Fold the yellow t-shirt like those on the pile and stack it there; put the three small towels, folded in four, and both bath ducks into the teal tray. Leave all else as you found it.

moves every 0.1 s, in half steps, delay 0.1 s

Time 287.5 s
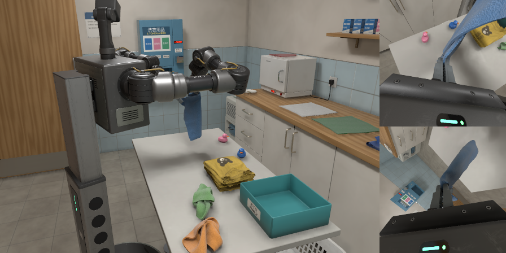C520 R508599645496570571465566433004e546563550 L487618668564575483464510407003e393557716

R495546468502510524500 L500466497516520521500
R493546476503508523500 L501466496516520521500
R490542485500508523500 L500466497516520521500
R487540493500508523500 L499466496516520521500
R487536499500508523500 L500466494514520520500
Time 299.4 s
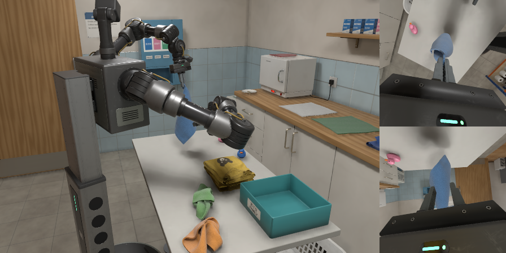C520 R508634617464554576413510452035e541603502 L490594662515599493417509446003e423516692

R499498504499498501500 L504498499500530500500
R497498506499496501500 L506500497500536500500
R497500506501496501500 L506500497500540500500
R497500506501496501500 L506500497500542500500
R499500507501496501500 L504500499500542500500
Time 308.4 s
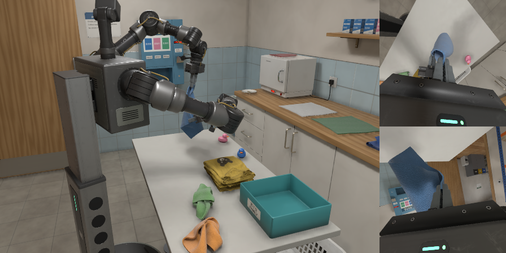C520 R498639645429543556438500422003e539603543 L502594658484599503568509572003e449509656

R507490493493502490500e513476496 L493500504500472497500
R507488493491502489500 L492500506500468497500
R510486493491504489500 L493502507499462499500
R510486490491504489500 L492504506500458500500
R511486491489504489500 L493504504501458499500
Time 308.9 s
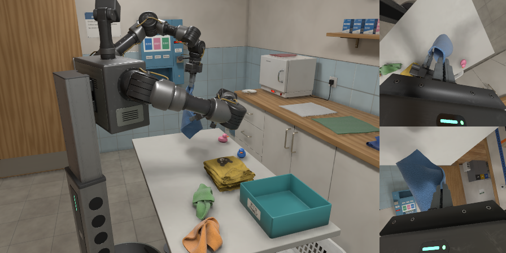C520 R499636643434552555436500423003e541598542 L500594660485599499549508587003e447510662

R511486491489502489500 L493504504501458499500
R510486490490502487500 L492504506500460497500
R510488490490504487500 L490506507500458497500
R508488491490504487500 L492506509501458499500
R510488493489504489500 L492506506501458499500e486506526
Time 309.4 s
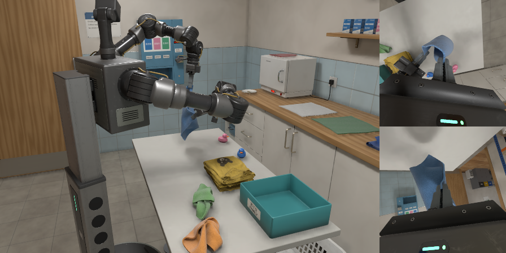C520 R502633641441562552434500425003e544592542 L498595661488599495517507598003e444513669

R511486491489504489500 L493506504501460499500e483498520
R513486490489504489500 L493506504501458499500e481500523
R510486490490504487500 L492508506501458499500
R508488491490504487500 L492508506500458497500
R510488493489504489500 L492508506501460499500
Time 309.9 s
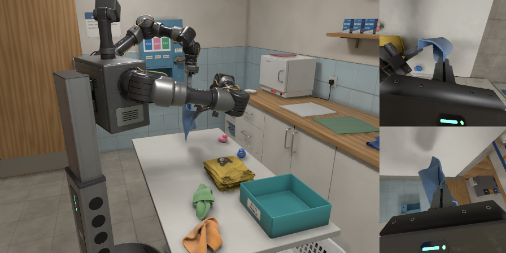C520 R505630639449571548432500427003e545585544 L497597662491599493485506599003e441514675

R511488491489502489500 L492510506501458499500
R510488490489502489500 L492512506503458500500
R510490490489504489500 L492510506501458499500e485504519
R508488491489504489500e502464513 L493510504501460499500e485496513
R510488490489504489500e502458513 L493510504501460499500e485498513
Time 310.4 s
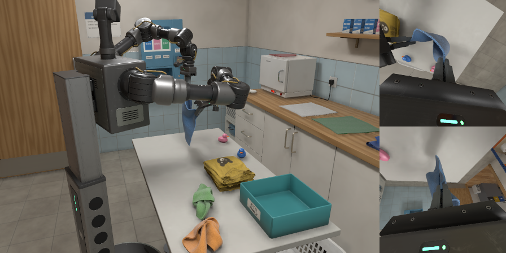C520 R507627636458580542429500429003e545578547 L495599664495600492450505586003e437517681

R511488491490504487500e502452513 L492510506503458500500
R511490491489504489500e499454513 L492512506503458500500
R511490491489504489500e497456514 L492514506503458500500
R510490490489504489500e497454514 L492514506503458500500
R510492490489504489500e495456514 L492514506503458500500
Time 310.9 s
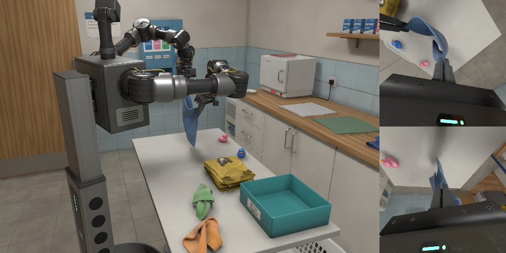C520 R509625634466587536427500431003e545567550 L493602665499600493426504567003e434518685

R510490490489504489500e493458516 L492512506503460500500
R510490490487504490500e493458516 L493514504503460500500
R511490491487504490500e489458520 L493516504503460500500
R511492491489504489500e489460517 L492516506501458501500e494508509
R511490491489504489500e489460517 L493514507501458501500e493498504
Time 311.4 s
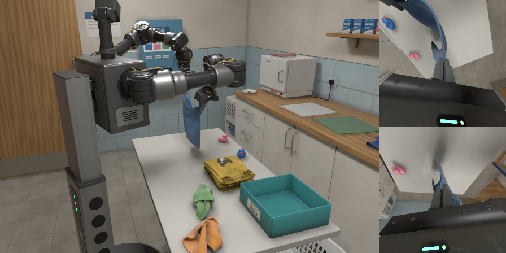C520 R512622632476593527425500434003e544557554 L491606666501600495406503535003e433522688

R510492490489504489500e488462519 L492516506501458501500e494500506
R510492490487504490500e486462520 L493516504503458500500e496508507
R510492490487504490500e485462519 L492516506503458500500e497514511
R511492491487504490500e483462520 L492518506501460501500e499516510
R510492493489504489500e483462517 L492518506501460501500
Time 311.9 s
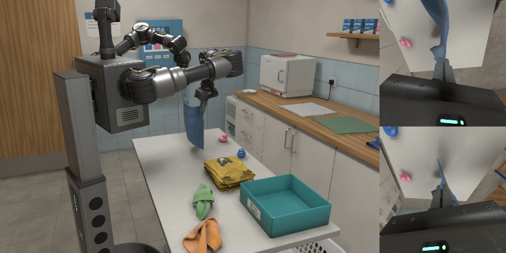C520 R515621630485597518423500436003e541548558 L489610668502600497400502500003e432523690

R511494491489504489500e482466519 L492520506501458501500
R510494490487504490500e480466520 L492518506501458501500
R510494490487504490500e479468522 L493518504501460501500
R510496490487504490500e479472522 L493518504501460501500
R508498491489504492500e479472519 L494518506501462501500e501506501
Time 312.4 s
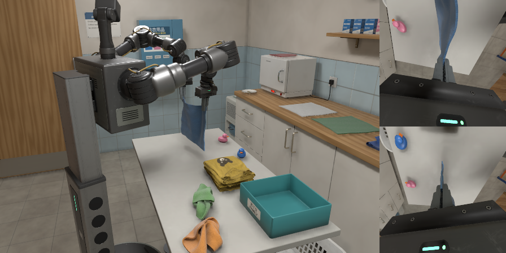C520 R517619628493599509421500439003e536539563 L488614669501600499406501466003e432527692

R508498494490502493500e480474517 L494514506501468501500e501494496
R508498494493502493500e482476516 L494512503500474503500e501494496
R506498494494502494500e485478510 L496508501501480501500
R503498494496502496500e487482507 L497508503500484500500
hold
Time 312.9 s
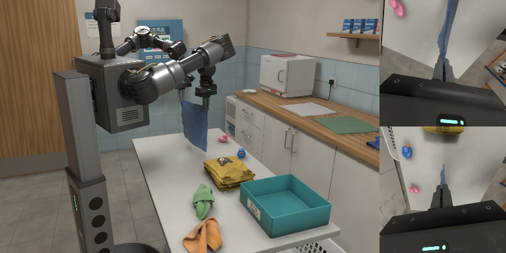C520 R519619626499600501420500440003e532533567 L486618671500600500417500444003e432528692

hold
hold
hold
hold
R500500500
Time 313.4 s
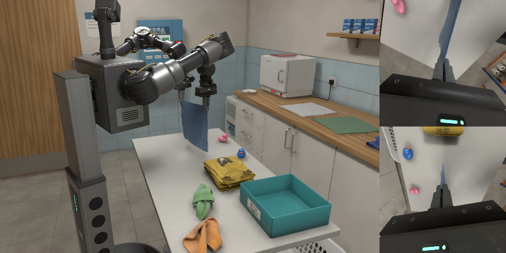C520 R519618626500600500420500441003e531532568 L486619671500600500420500441003e432528693

hold
hold
hold
hold
hold
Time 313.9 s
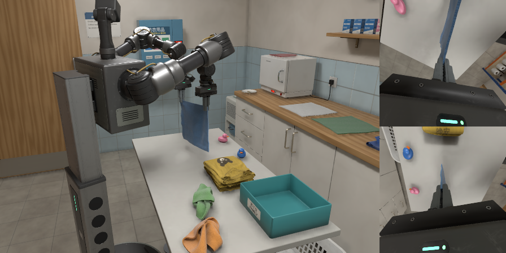C520 R520619626500600500420500441003e531532568 L486619671500600500420500441003e432528693

L499500499
hold
hold
hold
hold
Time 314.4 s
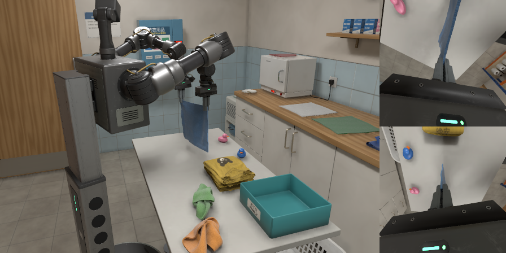C520 R519619626500600500420500441003e531532568 L486619671500600500420500441003e432528693

hold
hold
hold
hold
hold
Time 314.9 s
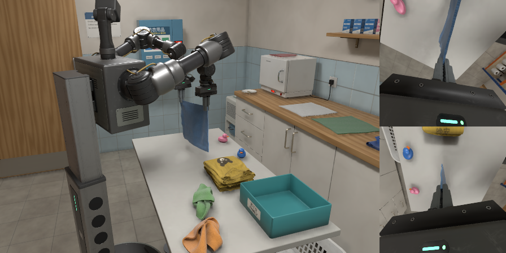C520 R520619626500600500420500441003e531532568 L486619671500600500420500441003e432528693

hold
hold
hold
hold
hold
R496506496501500499500 L496504496
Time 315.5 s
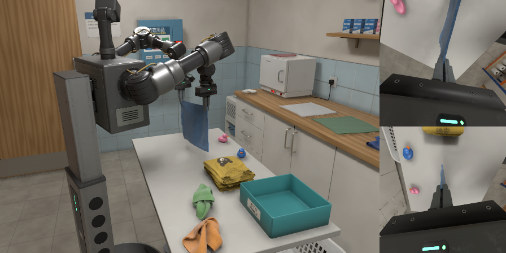C520 R520619626500600500420500441003e531532568 L486619671500600500420500441003e432528693

R490512493e500494497 L490512493501498499500
R486518489503500497500e497488497 L486520489503498497500
R483522486504500496500e499494499 L481524488504500496500
R477528483503500494500 L477528483504500496500
R474532481504500496500 L474532481504500496500
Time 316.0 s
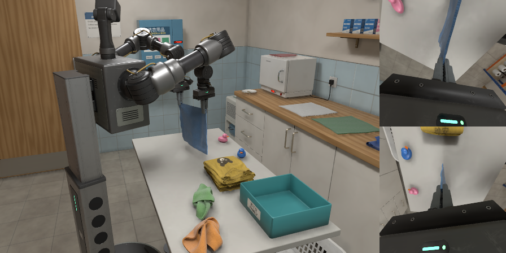C520 R517622624503600502420503440003e531531567 L483623669502600502420503440003e432530694

R471536478504500496500 L471536478504500493500
R469538475506500494500 L469538475504500493500
R466542472504500493500 L464540474504500493500
R463542472504500493500 L463542472504500496500
R461544471503500494500 L461546471504500496500
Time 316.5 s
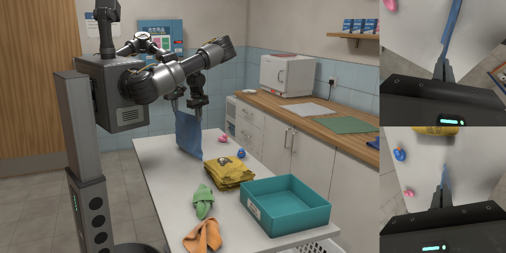C520 R509632618508600506420509441003e533536567 L476632663508600505420509441003e431535697

R460548469504500496500 L460548469504500496500e516526498
R461550468504500496500 L460550469504500493500e518528495
R460550469506500494500 L460550469504500493500
R459550468504500493500 L459550468504500496500
R459550468503500494500 L459550468504500496500
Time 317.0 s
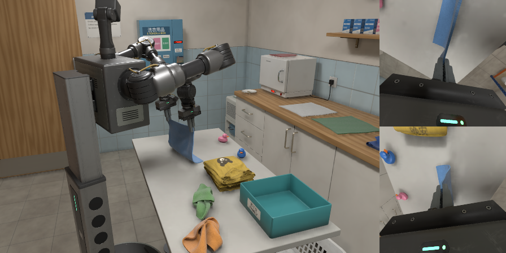C520 R500643611512599509421515441003e532544571 L466644656512599509421515441003e435542696

R459550468e482536533 L457550470
R460548469501500499500 L457548470
R459546468 L460546469
R459544468 L460544469
R461542471 L461542471
